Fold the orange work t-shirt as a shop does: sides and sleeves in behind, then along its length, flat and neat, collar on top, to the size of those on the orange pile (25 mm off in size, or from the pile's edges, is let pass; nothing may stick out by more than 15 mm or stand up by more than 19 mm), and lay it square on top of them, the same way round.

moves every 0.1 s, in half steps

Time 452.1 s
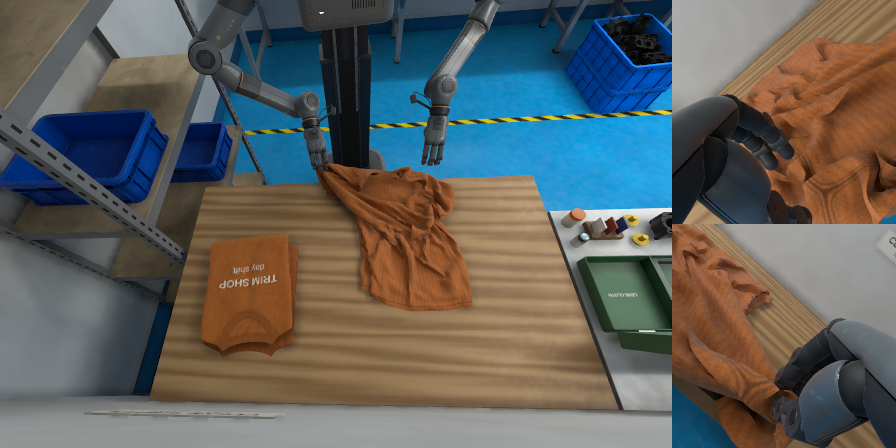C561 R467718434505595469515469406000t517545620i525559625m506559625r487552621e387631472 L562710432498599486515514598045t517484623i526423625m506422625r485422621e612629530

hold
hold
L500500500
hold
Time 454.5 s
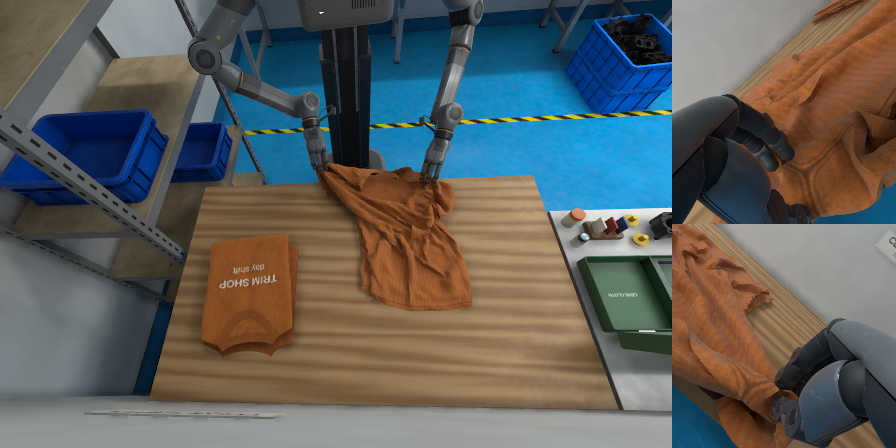C561 R467718434505595469515469406000t517545620i525559625m506559625r487552621e387631472 L564730426490596472534530589042t517482623i526424625m506424624r485423621e596648534

hold
L500500500
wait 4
L500502500
L500506500
L500510500
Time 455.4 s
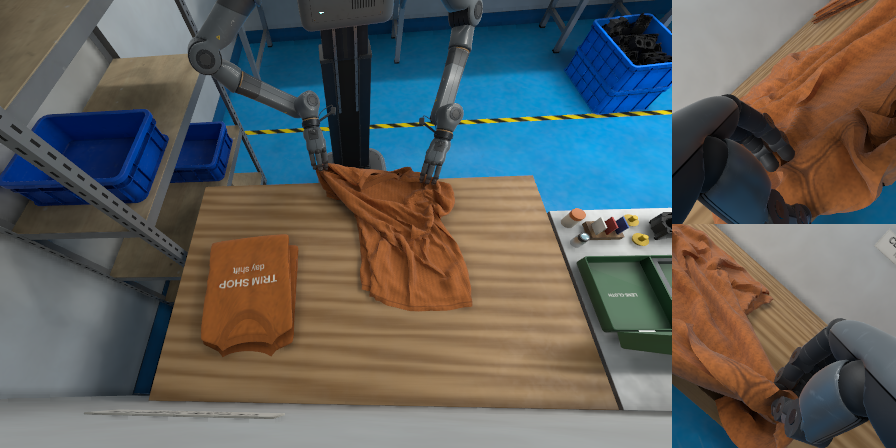C561 R467718434505595469515469406000t517545620i525559625m506559625r487552621e387631472 L565731426490596472534529589042t517482623i526424625m506424624r485423621e595648534

L500510500
L500508500
L500506500
L500506500
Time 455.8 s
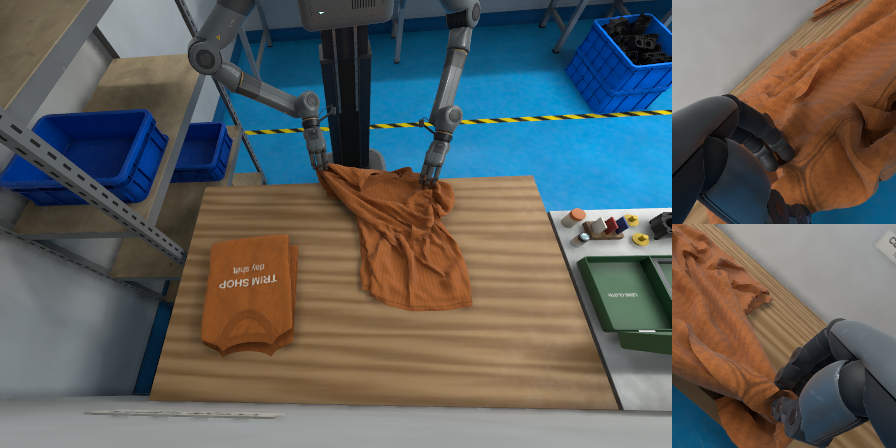C561 R467718434505595469515469406000t517545620i525559625m506559625r487552621e387631472 L565733426490596472534529589042t517482623i526424625m506424624r485423621e594649534

L500506500
L500504500
L500502500
hold
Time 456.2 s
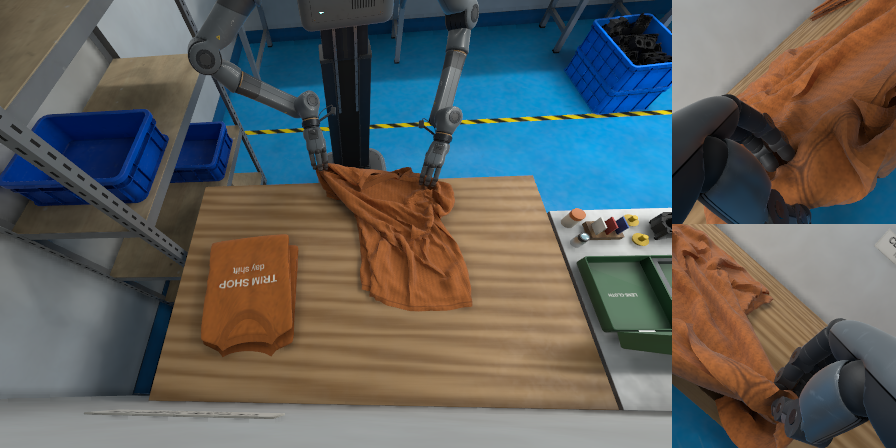C561 R467718434505595469515469406000t517545620i525559625m506559625r487552621e387631472 L565734426490596472534529589042t517482623i526424625m506424624r485423621e593650534

hold
L500500500501500501500t500498500i500503500m500503500r500503500
L500498503t501493499i500504499m500502499r501507500
Lt502477495i499513497m500506498
Lt504464488i498520495m500510497r500505500
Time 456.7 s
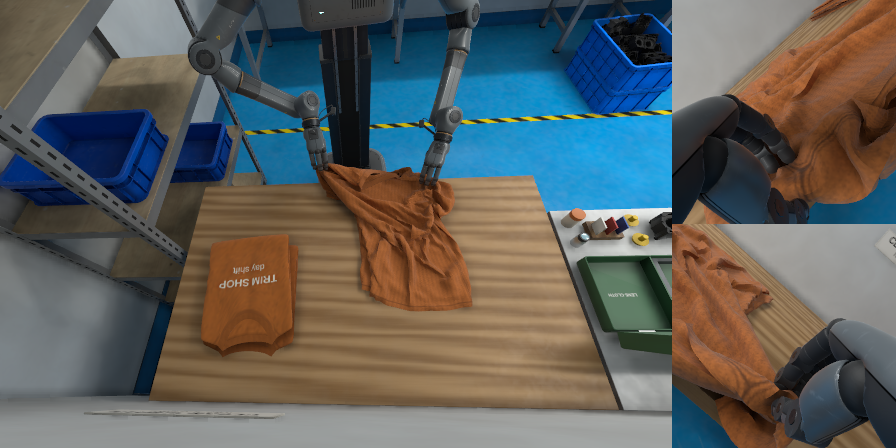C561 R467718434505595469515469406000t517545620i525559625m506559625r487552621e387631472 L565734427489596473534529590034t517478623i526428624m506426624r485428621e594650534

L501500501t504465485i498521494m500512497r500504500
Lt503477489i499515495m500511498r501506500
Lt502487495i499513496r501506500
Lt502487495i499514496m500507499r501506500
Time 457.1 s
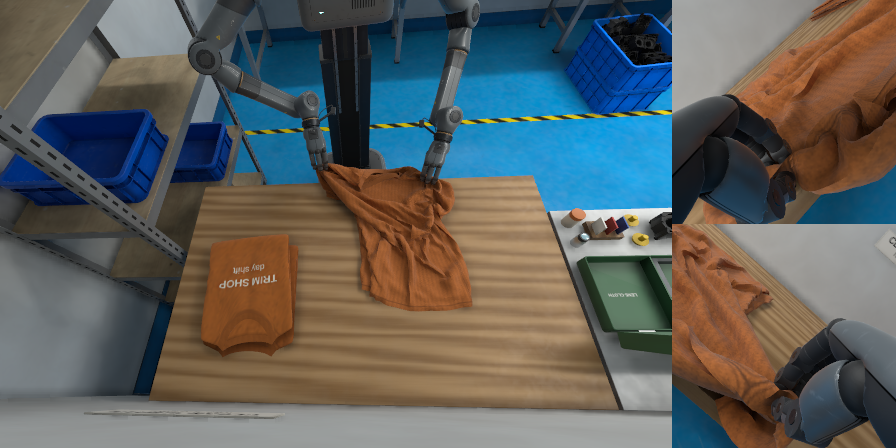C561 R467718434505595469515469406000t517545620i525559625m506559625r487552621e387631472 L565734427489596473534529590000t519454617i525439622m506437622r486434621e594650534

L501500501m500507499r500505500
Lt502484492i499517494m500508498r500504500
L501498501t502484493m500508498r500504500
Lt502481491i498519493m500509497
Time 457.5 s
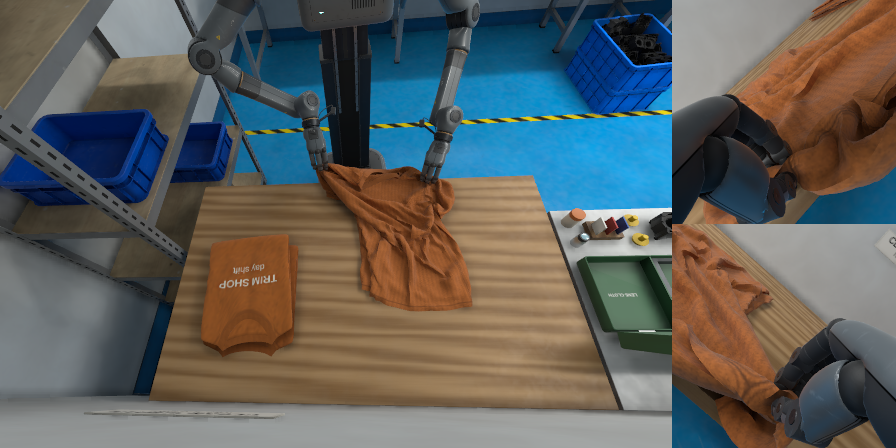C561 R467718434505595469515469406000t517545620i525559625m506559625r487552621e387631472 L565734427489596473534529590000t519454618i525439623m506439623r486440621e594649534

L501500501t503478488i498521491m500510496r500503500
L500500503t503477487i498522491m500511496
Lt503476487i498523491r500502500
Lt503476486r500502500
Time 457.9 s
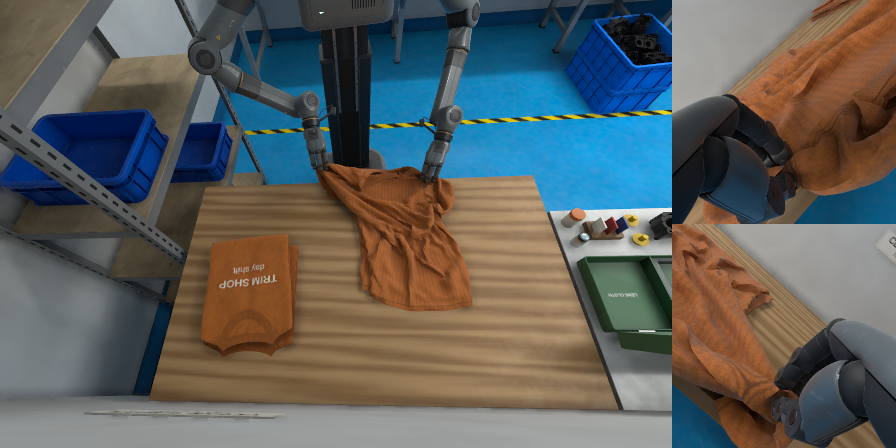C561 R467718434505595469515469406000t517545620i525559625m506559625r487552621e387631472 L565733427489596473534529590000t518454619i525440624m506440624r487443621e594649535

Lt504474486i498524490m500512496r500502500
Lt504474485m500512495r500502500
Lt504473485i498524489m500512495r500502500
Lt504472484i498525489m500513494r500503500
hold
Li498526488
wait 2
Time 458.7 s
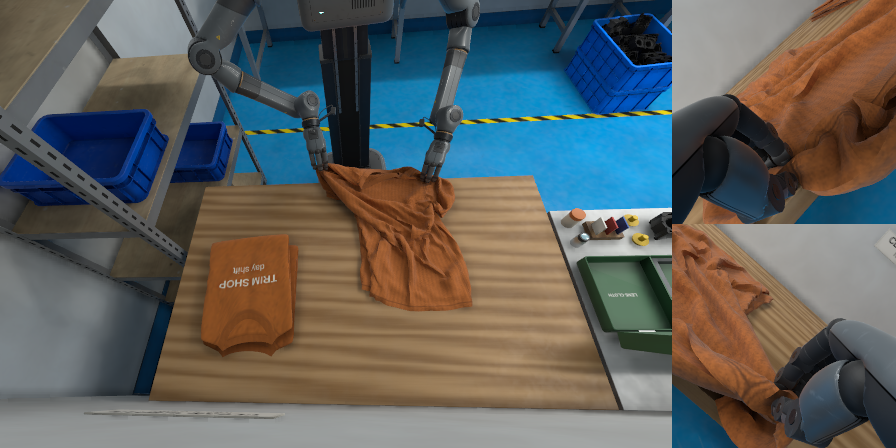C561 R467718434505595469515469406000t517545620i525559625m506559625r487552621e387631472 L565733427489596473534529590000t518454620i525440625m506441625r487447622e594649535

R499490496 L501488499499498499500
R499482490 L503476497499494499500
R498476486501502501500e496484490 L506468497500494500500
R497476481e496482487 L504466496499494501500
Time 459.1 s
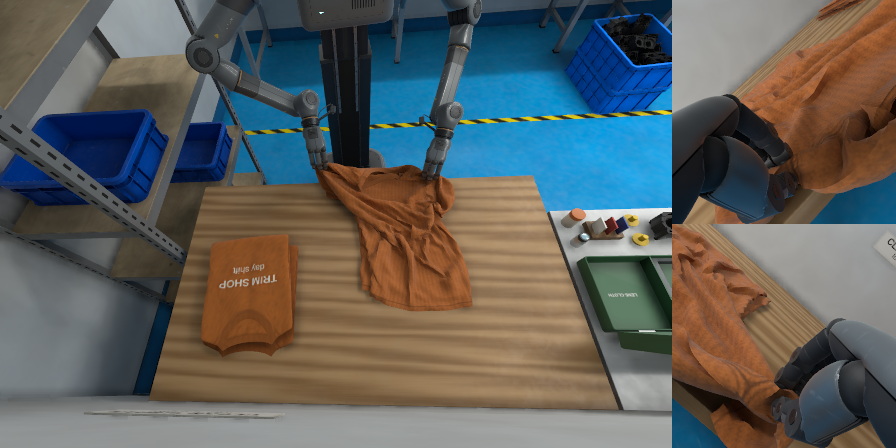C561 R467716432505595469515469406000t517545620i525559625m506559625r487552621e386628472 L566730427491596472531529590000t518454620i525440625m506441625r487447622e596647536

R497474479500502500500 L505462493497492500500
R498470477500502500500 L506458492497492500500
R497468476500504500500 L507456490499492501500
R497468473 L510456488499492501500
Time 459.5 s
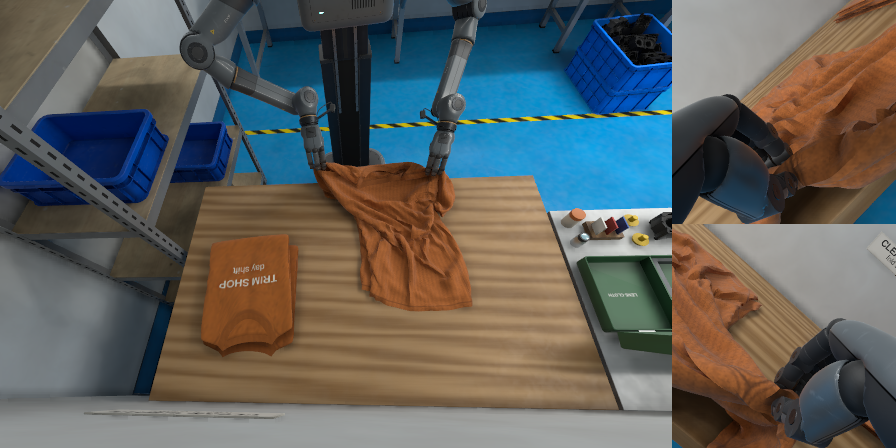C561 R466709427504595470513469406000t517545620i525559625m506559625r487552621e385625470 L567720425492595470525531592000t518454620i525440625m506441625r487447622e599644538

R498466472499502501500 L512454484497492500500
R497466470499502501500 L511454479497492500500e526474490
R497466470499504499500 L511452476499492501500e529472481
R497466467 L512450475499492501500
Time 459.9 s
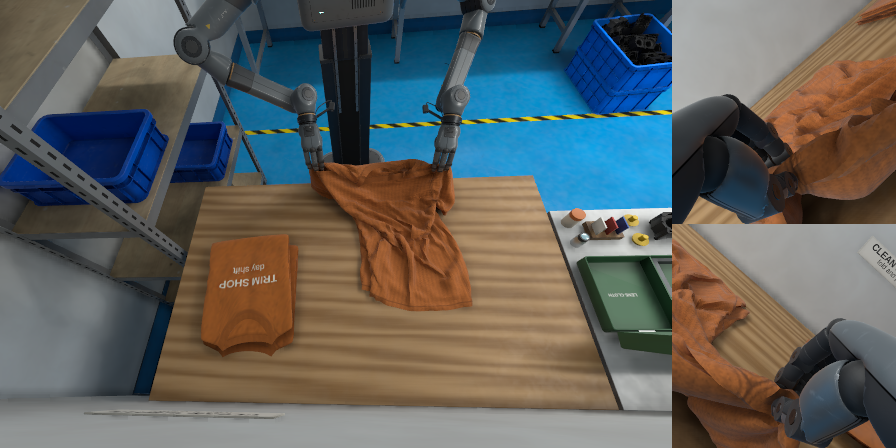C561 R466701420504595469511468406000t517545620i525559625m506559625r487552621e383620469 L569710421493594468520533592000t518454620i525440625m506441625r487447622e604639535

R497466467499502501500t506529483 L514452474497492500500
R497466467497504500500e499478487 L515452470497494500500
R496468466 L516454467497494500500
R497468464497502500500 L516456464497494500500
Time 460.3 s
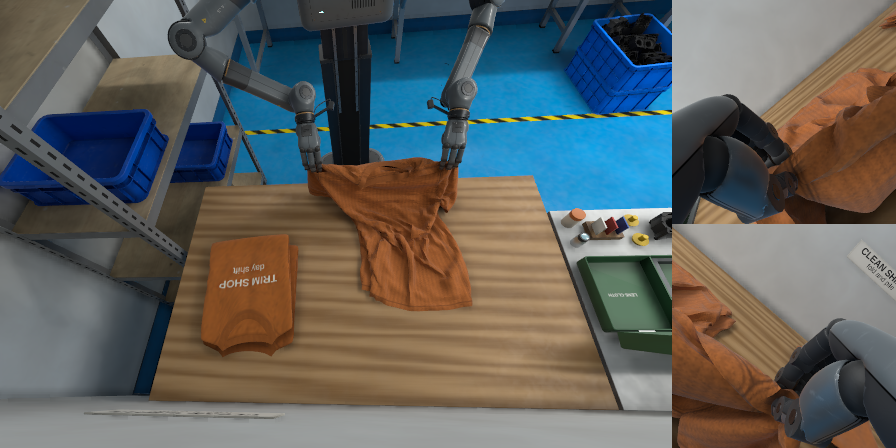C561 R465695414503595468509467406000t517545620i525559625m506559625r487552621e383616466 L572700415494594466515535593000t518454620i525440625m506441625r487447621e609633531

R499470466497502500500 L516458464499494499500
R499470466497502500500 L514458462499494499500m500513494
R497474467497502500500 L514462462499494501500
R499476469496502501500 L516466464499496501500
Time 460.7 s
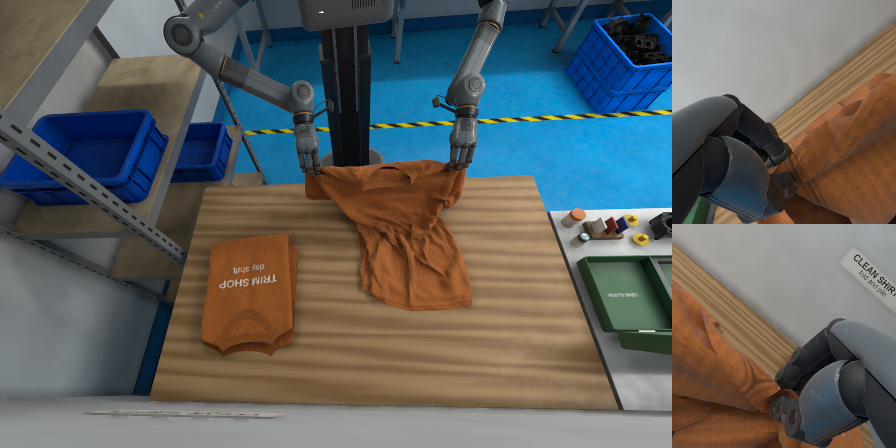C561 R465687405503594466507466406000t517546620i525559625m506559625r487552621e383613465 L576690406496593464510536593000t518454620i525440625m506441625r487447621e613629524

R498476472496502501500 L516468467497496500500
R498480474497502500500 L514472468t504472483m500513494
R498482474497502500500e502488490 L514476471499496499500
R500486479e503488489 L511478474
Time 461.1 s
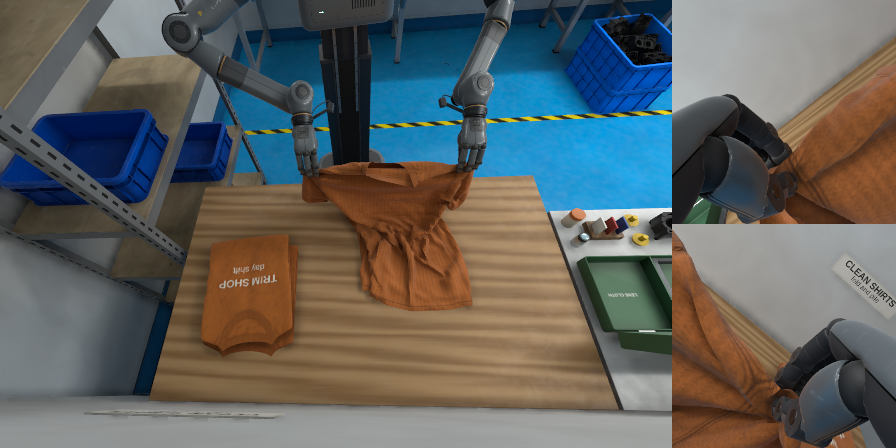C561 R465683399502593463506463407000t517546620i525559625m506559625r487552621e383611463 L579684398497593463508537592000t518454620i525440625m506441625r487447621e615626519

R498492489497500500500 L505488485r500501499
hold
L501498501
R500500503
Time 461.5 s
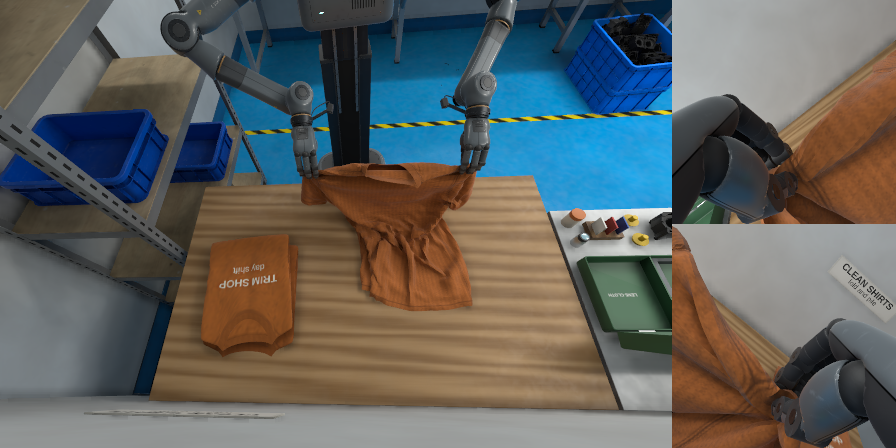C561 R465682398502593462506462408000t517546620i525559625m506559625r487552621e383610463 L580682396497593463508537592000t518454620i525440625m506441625r487448621e615625517

hold
hold
hold
hold
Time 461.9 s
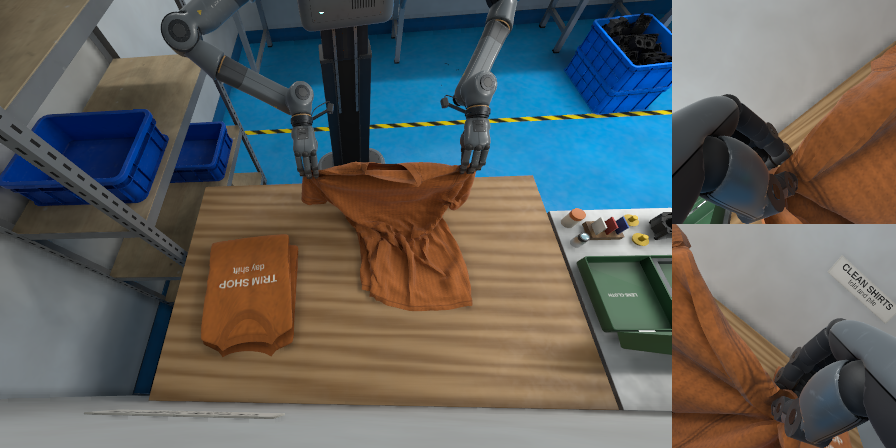C561 R465682398502593462506462408000t517546620i525559625m506559625r487552621e383610463 L580682396497593463508537592000t518454620i525440625m506441625r487448621e616625517

hold
hold
hold
hold
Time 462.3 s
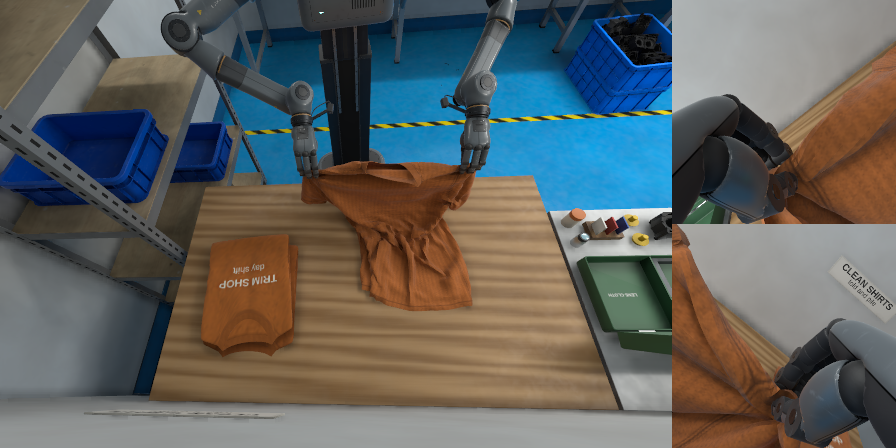C561 R465682398502593462506462408000t517546620i525559625m506559625r487552621e383610463 L580682396497593463508537592000t518454620i525440625m506441625r487448621e616625517

hold
hold
hold
hold
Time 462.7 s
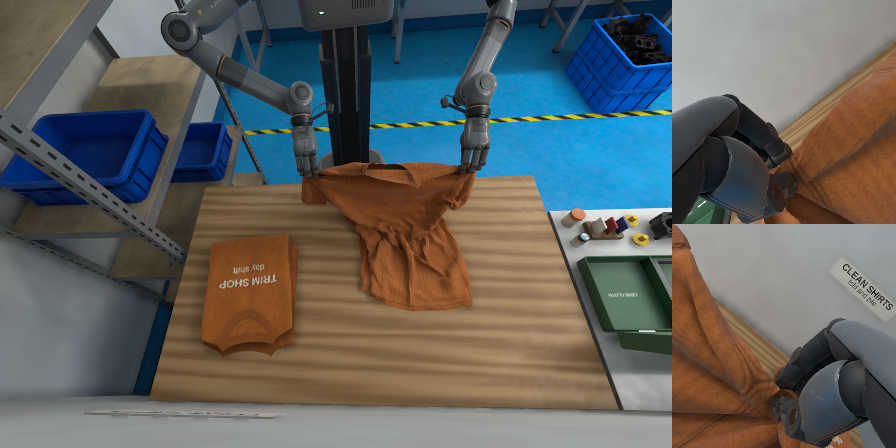C561 R465682398502593462506462408000t517546620i525559625m506559625r487552621e383610463 L580682396497593463508537592000t518454620i525440625m506441625r487448621e616625517

hold
hold
hold
hold
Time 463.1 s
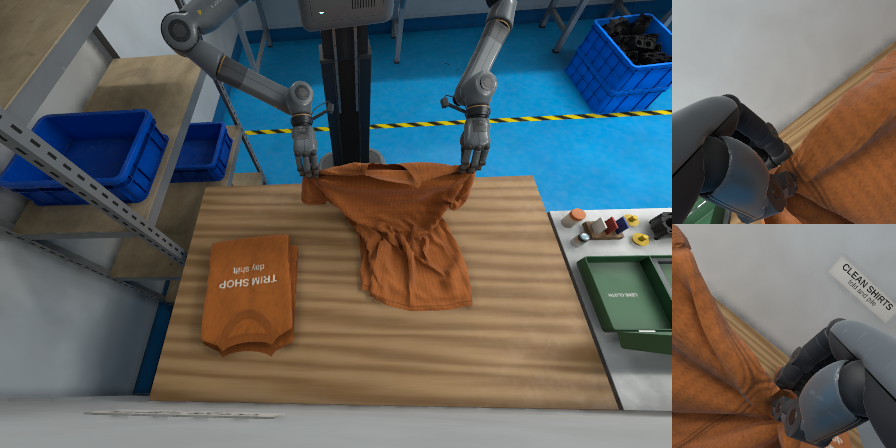C561 R465682398502593462506462408000t517546620i525559625m506559625r487552621e383610463 L580682396497593463508537592000t518454620i525440625m506441625r487448621e616625517

hold
hold
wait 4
R499486496 L500486497
R499470490 L499470490499500501500e512474489
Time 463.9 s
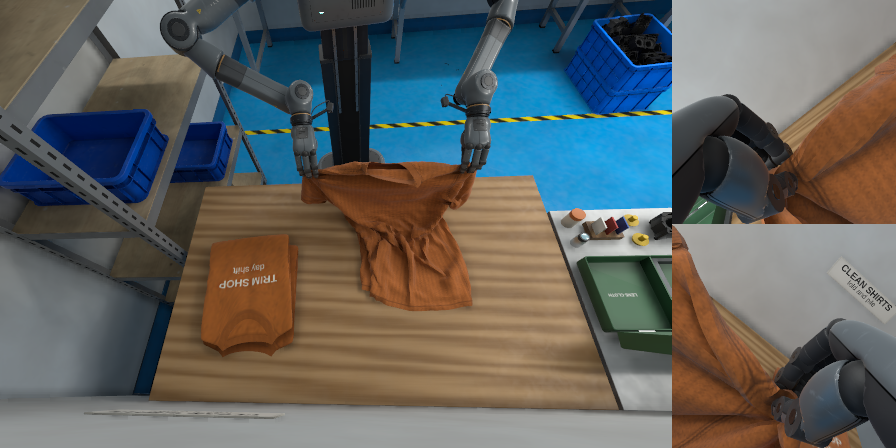C561 R465680397502592462506462408000t517546620i525559625m506559625r487552621e383610463 L580680396497593462508538592000t518454620i525440625m506441625r487448621e616624517

R499460487i498475489 L499460487e512470486
R498456486499502501500 L499456487497500500500e510472488
R499450484497502500500 L498450486e510470488
R499448484497500500500t506530483i498475488 L498448483497500500500e511468485
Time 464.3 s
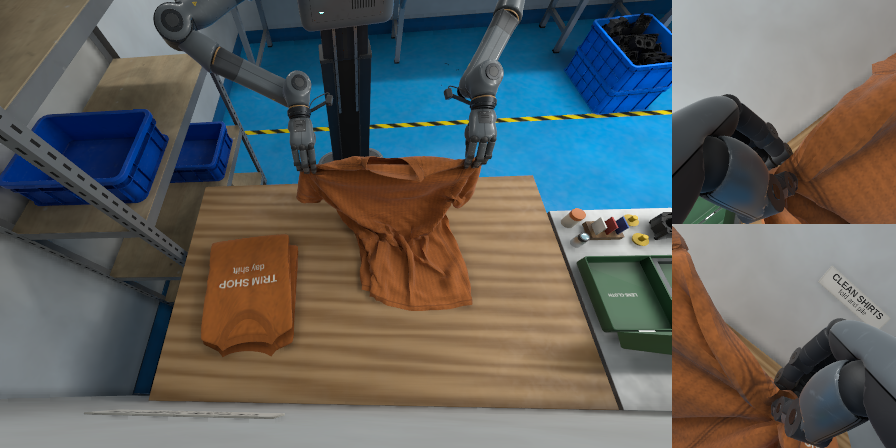C561 R465669393502592461505461408000t517545620i525559625m506559625r487552621e382605462 L579670392497592461507539592000t518454620i525440625m506441625r487448621e618618514

R499444482497500500500 L498444483
R498444480497500500500r500499500 L498444483497500500500
R498438480497500500500t506530482i498474488m500486493 L497438481
R499436482497500500500e499466499 L498434480497500500500
